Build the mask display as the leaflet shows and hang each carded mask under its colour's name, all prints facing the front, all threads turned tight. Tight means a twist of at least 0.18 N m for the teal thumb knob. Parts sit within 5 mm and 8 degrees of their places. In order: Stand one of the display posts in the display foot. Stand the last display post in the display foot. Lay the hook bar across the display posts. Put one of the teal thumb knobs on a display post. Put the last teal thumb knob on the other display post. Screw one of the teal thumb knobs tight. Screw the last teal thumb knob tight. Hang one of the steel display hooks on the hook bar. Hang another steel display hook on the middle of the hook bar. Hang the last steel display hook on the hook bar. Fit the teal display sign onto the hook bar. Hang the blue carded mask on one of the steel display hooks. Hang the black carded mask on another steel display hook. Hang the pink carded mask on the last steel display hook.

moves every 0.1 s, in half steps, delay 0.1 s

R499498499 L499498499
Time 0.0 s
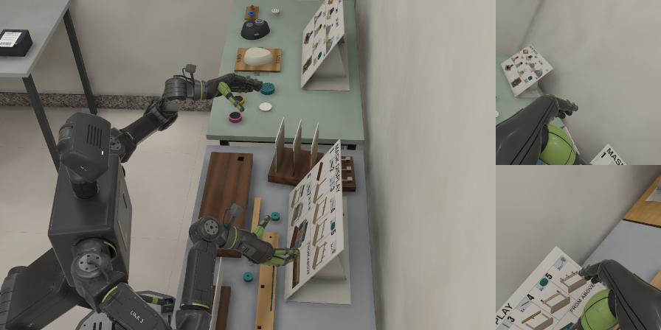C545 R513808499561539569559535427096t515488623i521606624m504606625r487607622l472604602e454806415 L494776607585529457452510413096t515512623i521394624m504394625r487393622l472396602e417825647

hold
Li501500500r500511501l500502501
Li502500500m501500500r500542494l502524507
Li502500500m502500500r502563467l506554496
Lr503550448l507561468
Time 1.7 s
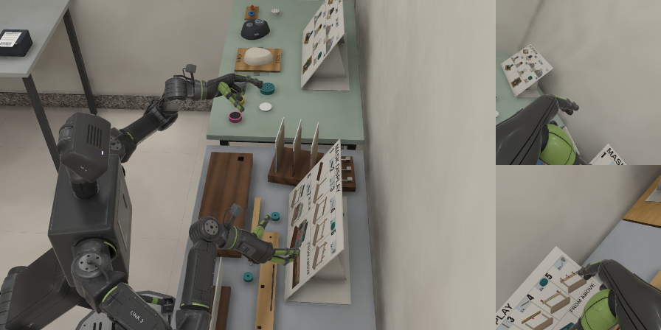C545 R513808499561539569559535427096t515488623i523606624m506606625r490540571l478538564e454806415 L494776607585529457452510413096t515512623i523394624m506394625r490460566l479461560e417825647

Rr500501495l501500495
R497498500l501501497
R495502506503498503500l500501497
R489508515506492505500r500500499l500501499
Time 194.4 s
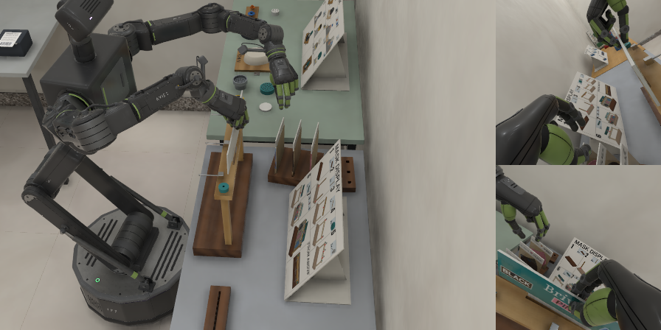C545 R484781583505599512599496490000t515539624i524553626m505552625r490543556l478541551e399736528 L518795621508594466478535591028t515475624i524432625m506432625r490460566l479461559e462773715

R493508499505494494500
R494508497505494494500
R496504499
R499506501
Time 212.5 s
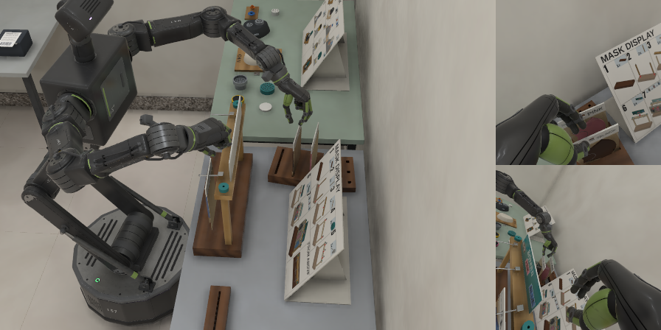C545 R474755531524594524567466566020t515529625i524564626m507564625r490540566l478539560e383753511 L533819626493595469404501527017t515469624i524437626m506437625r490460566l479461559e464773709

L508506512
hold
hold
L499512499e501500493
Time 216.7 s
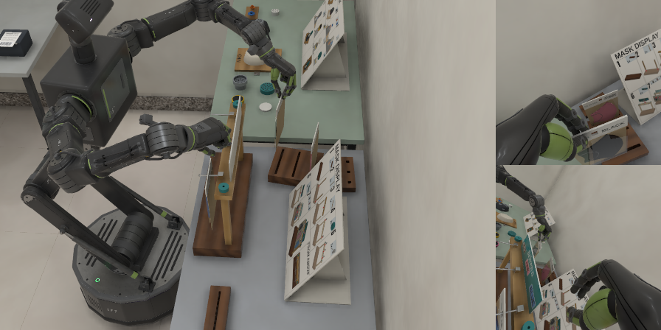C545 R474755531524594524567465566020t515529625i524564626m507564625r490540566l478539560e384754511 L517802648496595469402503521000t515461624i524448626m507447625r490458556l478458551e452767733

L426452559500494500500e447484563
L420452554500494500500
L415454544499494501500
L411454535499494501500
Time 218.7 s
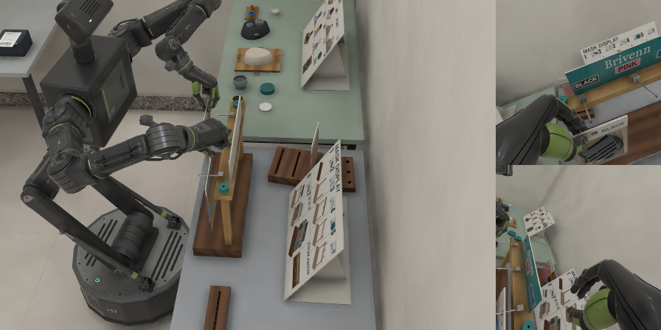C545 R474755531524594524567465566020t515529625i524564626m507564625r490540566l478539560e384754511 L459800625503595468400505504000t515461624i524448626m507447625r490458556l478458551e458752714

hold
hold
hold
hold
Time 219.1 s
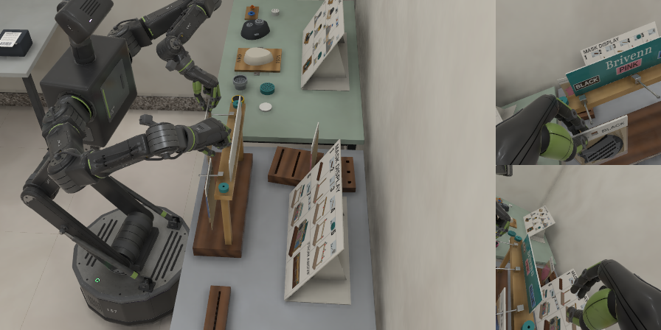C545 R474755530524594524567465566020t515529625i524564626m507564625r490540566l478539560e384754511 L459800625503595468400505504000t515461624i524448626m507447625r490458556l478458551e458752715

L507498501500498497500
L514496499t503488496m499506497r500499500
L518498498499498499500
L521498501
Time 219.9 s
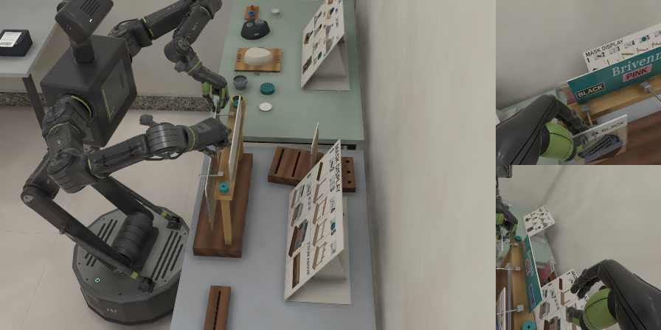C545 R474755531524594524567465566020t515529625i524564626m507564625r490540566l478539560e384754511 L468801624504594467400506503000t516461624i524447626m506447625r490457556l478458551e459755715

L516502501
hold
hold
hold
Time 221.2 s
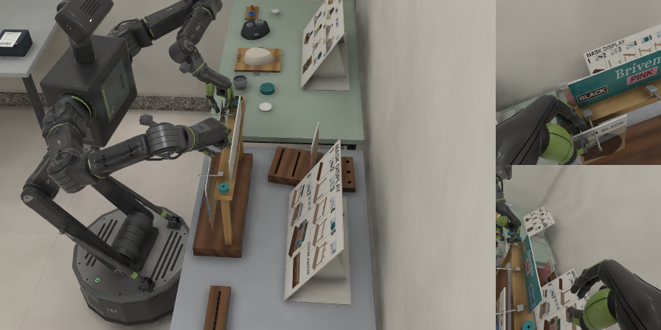C545 R474755530524594524567465566020t515529625i524564626m507564625r490540566l478539560e384754511 L470801623505594467400506503012t515467624i524440626m506440625r490458558l478459552e459755716

L497494503
L497480503r500500502l500500502e496486499
L499466504t500502500i500498500m500498500r500500502e492476503
L506460514500502497500r500500502
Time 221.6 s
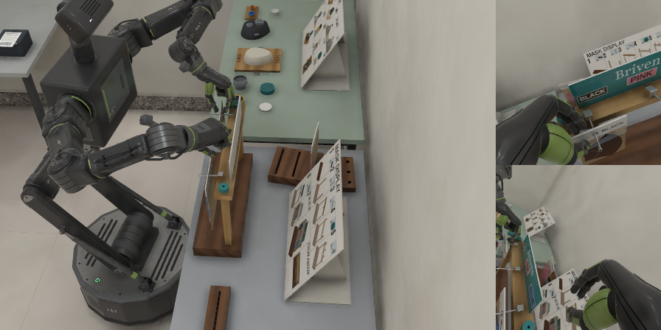C545 R474755530524594524567465566020t515529625i524564626m507564625r490540566l478539560e384754511 L470797624505594467400506503015t516468624i524438626m506438625r490459562l478460557e458753716

L517464529498502496500l501500502
L533476550497504494500r500500502
L551488563495506493500
L566502561495506490500l500500501
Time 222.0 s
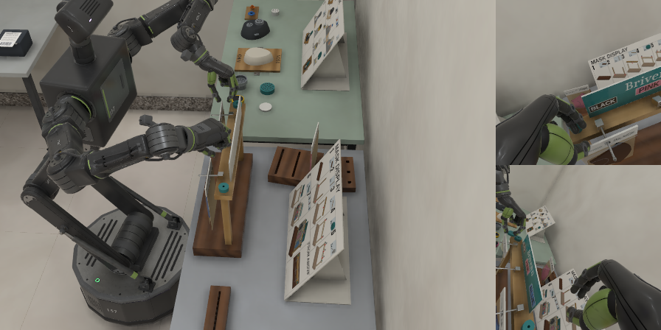C545 R474755530525594524567465566020t515529625i524564626m507564625r490540566l478539560e384754511 L475792631507594466401510505018t515470624i524437626m506437625r490459565l479460558e453755728

L578512551494508489500l500501501
L586522531495508490500r500501501
L590528512497508492500e499526510
L589534495498508493500e512520490
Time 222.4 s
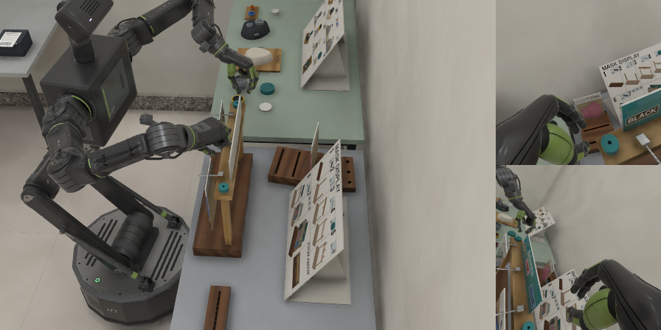C545 R474755531524594524567465566020t515529625i524564626m507564625r490540566l478539560e384754511 L493795639511592462402516511018t515470624i524436626m506437625r490460566l479461559e450763736

L587536485498506493500e523518472
L587536477500506497500
L588534473501506501500
L588532470503506503500
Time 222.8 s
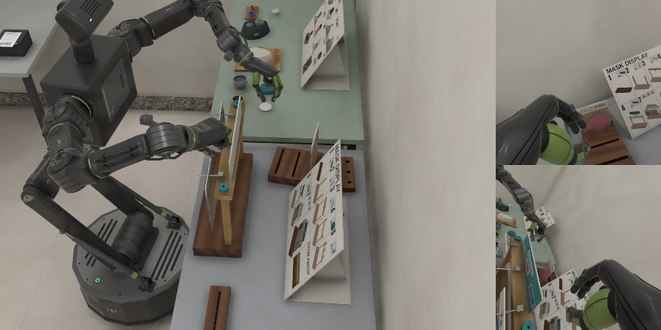C545 R474755531524594524567466566020t515529625i524564626m507564625r490540566l478539560e384754511 L513803635511592461403518516018t515470624i524436626m506437625r490460566l479461559e455767728

L585530467503506506500
L588530467505506510500e538506415
L588530467506506511500
L581530471508506512500
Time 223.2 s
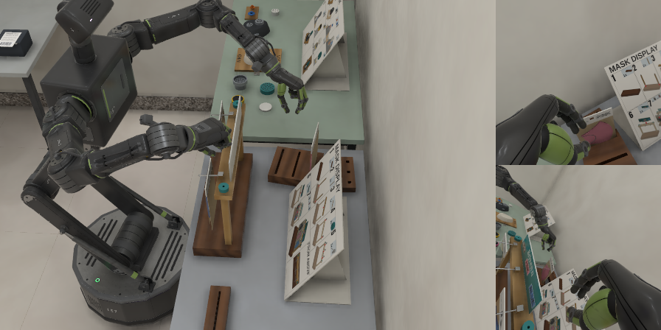C545 R474755531524594524567466566020t515529625i524564626m507564625r490540566l478539560e384754511 L533811628503593464403511522018t515470624i524436626m506437625r490460566l479461559e463769711

L570532475508506512500
L553528481505506510500
L535522486505504507500
L515510492
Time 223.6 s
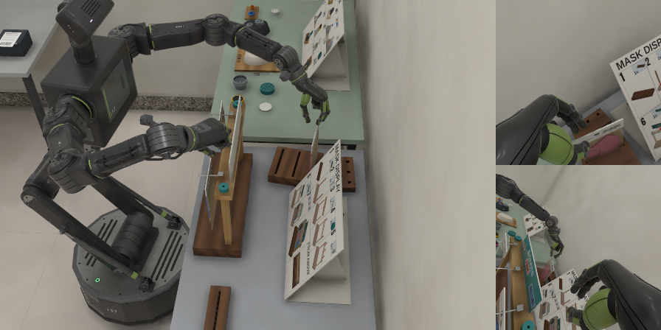C545 R474755530524594524567466566020t515529625i524564626m507564625r490540566l478539560e384754511 L548819623492595470404501527018t515470624i524436626m506437625r490460566l479461559e467775691

L501502496
hold
hold
hold
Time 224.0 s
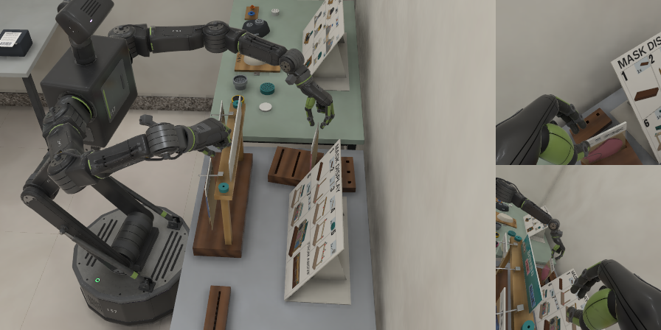C545 R474755531525594524567465566020t515529625i524564626m507564625r490540566l478539560e384754511 L548819622492595470404501527018t515470624i524436626m506437625r490460566l479461559e467775689

hold
hold
L496498502
hold
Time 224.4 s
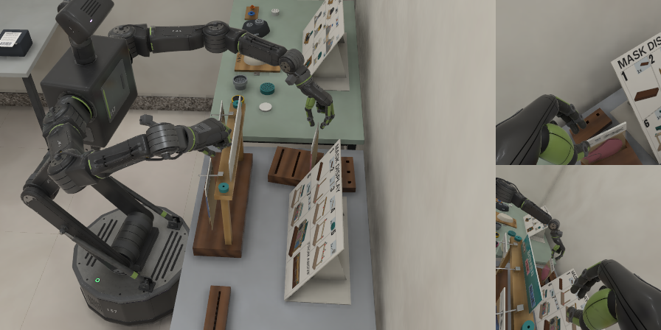C545 R474755530524594524567465566020t515529625i524564626m507564625r490540566l478539560e384754511 L548819622492595470404501527018t515470624i524436626m506437625r490460566l479461559e467775689

hold
L497512503499500501500
L497526503
L497532503499500501500
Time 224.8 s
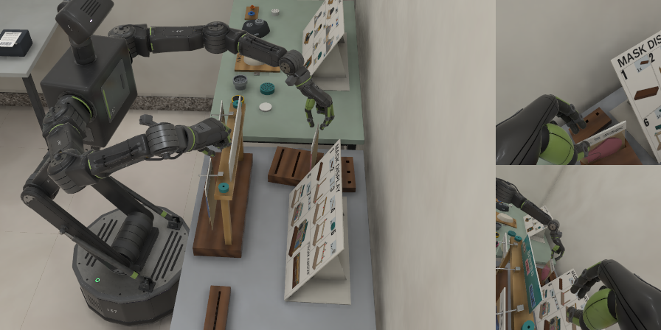C545 R474755530524594524567465566020t515529625i524564626m507564625r490540566l478539560e384754511 L548822622491595470404500527018t515470624i524436626m506437625r490460566l479461559e467777689

L497528503
L497518503
hold
hold
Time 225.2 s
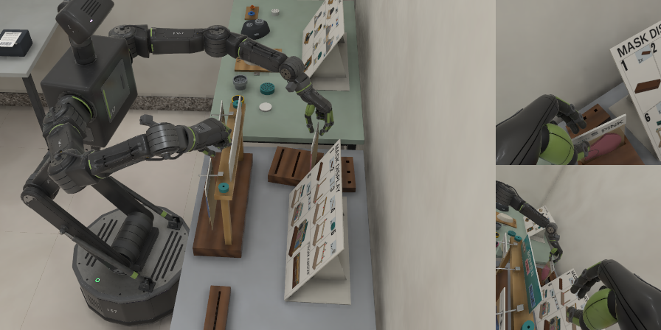C545 R474755530524594524567465566020t515529625i524564626m507564625r490540566l478539560e384754511 L548826622491595469404500527018t515470624i524436626m506437625r490460566l479461559e467779689

Li500501500
Lt500496499i500503499m500502499r500500499
L497500503t500497500i500503500m500502500r500499500
Lt500497499i500502499r500500499
Lt500494498i499504499m500503499r500500498l500499498
Lt499500500i500501500m500501500r499500500l501500500
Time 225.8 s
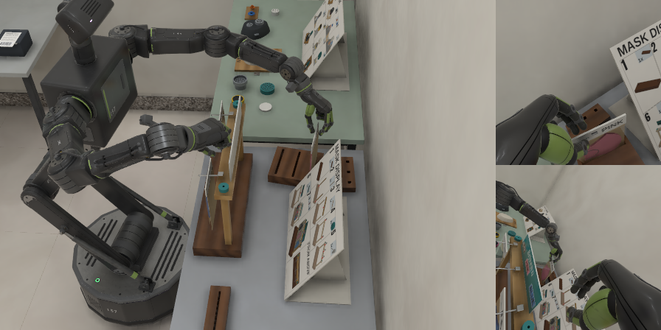C545 R474755530524594524567465566020t515529625i524564626m507564625r490540566l478539560e384754511 L548827622491595469404500527012t516466623i524440625m506439625r490460566l478461559e467779689

Lt500497500i500502500m500502500r500500499l501500499
Lt500501502i500503501m500503501r500500501l500500501
Lt500499501m500504500r500500501l500500501
Lt500498501i500504500m500504500
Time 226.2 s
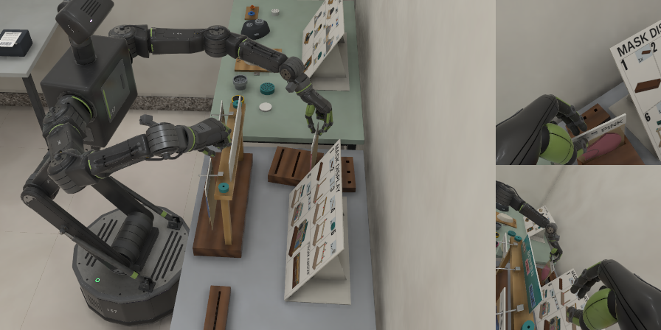C545 R474755530524594524567465566020t515529625i524564626m507564625r490540566l478539560e384754511 L548827622491595469404500527007t515464624i524443625m506442625r490460565l479461559e467779689

Lt500496500i500506500m500505500
Lt500495500m500504500
L497494503t500495500m500505500
L497484503t500495498i499502498m500501499
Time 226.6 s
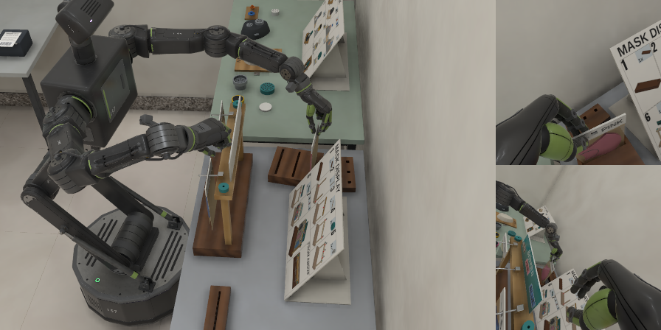C545 R474755530524594524567465566020t515529625i524564626m507564625r490540566l478539560e384754511 L548827622491595469404500527000t515462625i524447626m506447626r490460566l479461560e467779689

L496472502t501491497i499504498m500502498r500500498l500500498
L496462502t501487495i499506497m499504497r500500497l501500497
Re506500500 L497458503e500476492
L497460503i498507498m499506498r500500497l501499497
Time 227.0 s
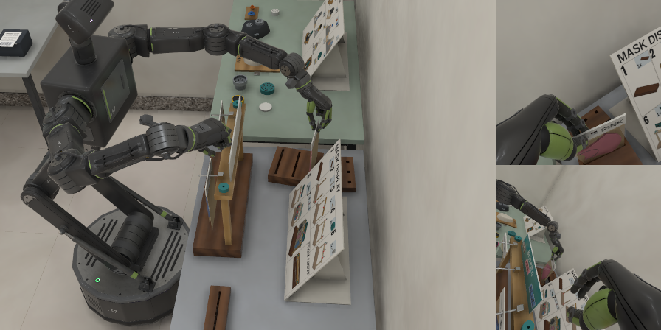C545 R474755530524594524567465566020t515529625i524564626m507564625r490540566l478539560e384754511 L548821622491595469404500527000t515461624i524447625m506447625r490460564l479461557e467775689

L497466503r500500497
L497482503m500506497l500500498
L497492503i498507497r500500497l500500498
hold
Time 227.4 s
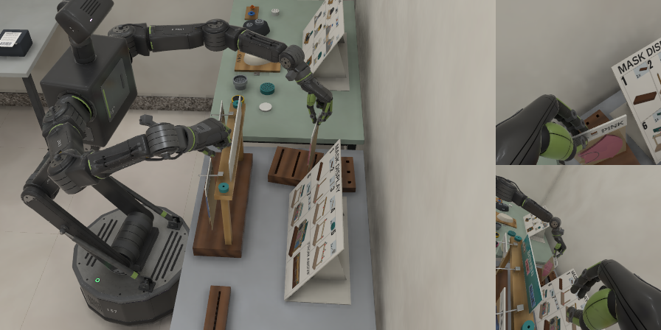C545 R474755530524594524567465566020t515529625i524564626m507564625r490540566l478539560e384754511 L548816622491595470404500527000t515461624i523448626m506447625r490460560l479460554e467773689

Lm500505498r500499497l500499498
hold
hold
Lr500499499l500499498
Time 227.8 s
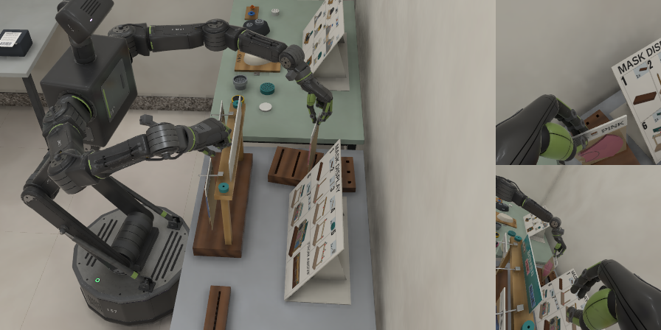C545 R474755530524594524567465566020t515529625i524564626m507564625r490540566l478539560e384754511 L548815622491595470404500527000t515461624i523448626m507447625r490459558l478459552e467773689

L497498506
hold
L497498503m499505497r499499499
hold
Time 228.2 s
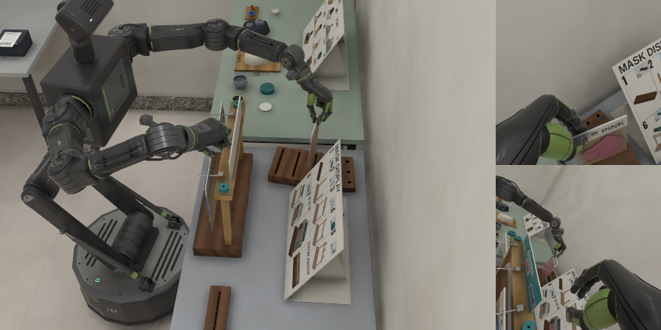C545 R474755530524594524567465566020t515529625i524564626m507564625r490540566l478539560e384754511 L548816622491595470404500527000t515461624i523448626m507447625r490458557l478458551e467773690

hold
L487478502
L477456501
L466432498
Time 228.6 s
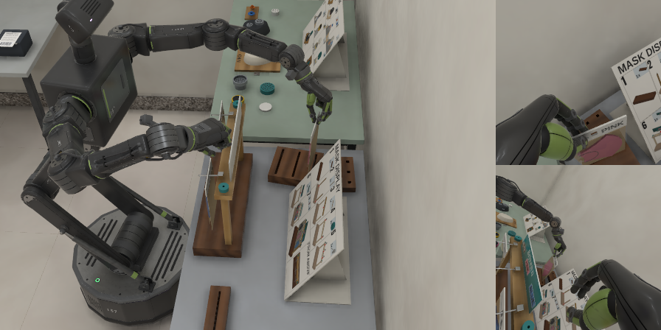C545 R474755530524594524567465566020t515529625i524564626m507564625r490540566l478539560e384754511 L546811622491595470404500527000t515461624i523448626m506447625r490458556l478458551e466771692

L457418496500498500500
L450408495e490446523
L449406493500498500500e487440517
L447404495
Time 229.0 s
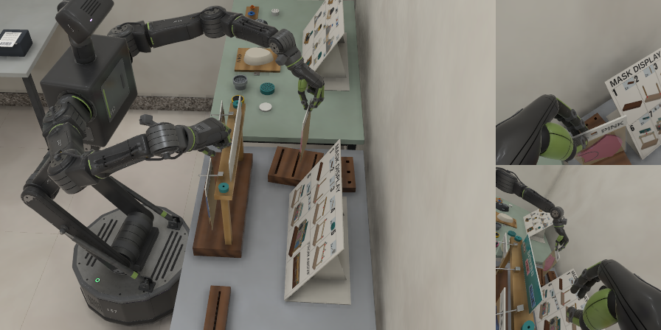C545 R474755530524594524567465566020t515529625i524564626m507564625r490540566l478539560e384754511 L537795621492595470403500526000t515461624i523448626m506447625r490458556l478458551e464759698

L446404494500498500500
L446406491
L444406489499498501500
L443408488499498501500
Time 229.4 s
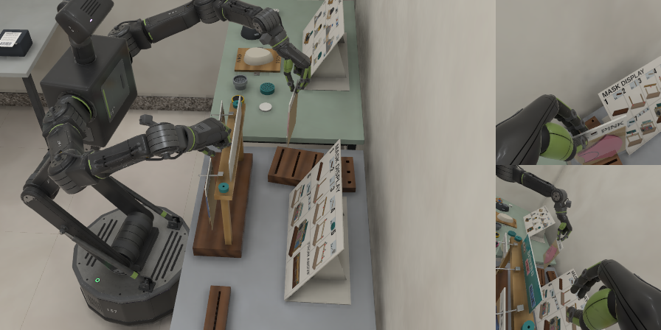C545 R474755530524594524567465566020t515529625i524564626m507564625r490540566l478539560e384754511 L526775619493595470403501524000t515461624i523448626m506447625r490458556l478458551e461749700

L440410488500498500500e480448492
L436412484500496500500
L434414483
L431418480500498500500
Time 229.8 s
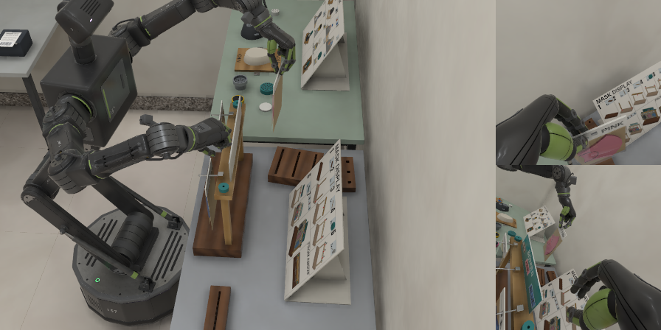C545 R474755530524594524567465566020t515529625i524564626m507564625r490540566l478539560e384754511 L513756616494595469402501522000t515461624i523448626m506447625r490458556l478458551e456738699

L430420479500496500500
L425426475500496500500
L421432473500496500500e468452476
L414442469501496499500e465454476
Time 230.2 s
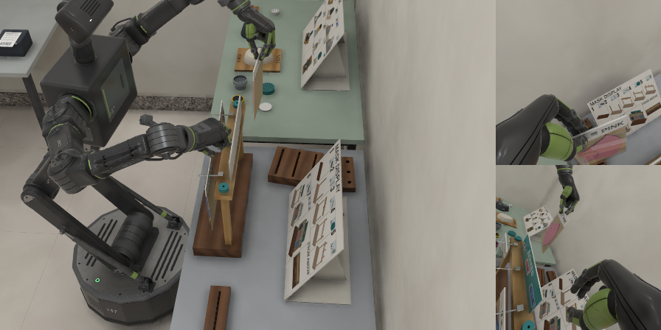C545 R474755530524594524567465566020t515529625i524564626m507564625r490540566l478539560e384754511 L495738609496595470402501518000t515461624i523448626m506447625r490458556l478458551e450728694

L410456465500494497500e466460474
L406472460499494499500e469466474
L405492458500494500500
L408518458500494500500
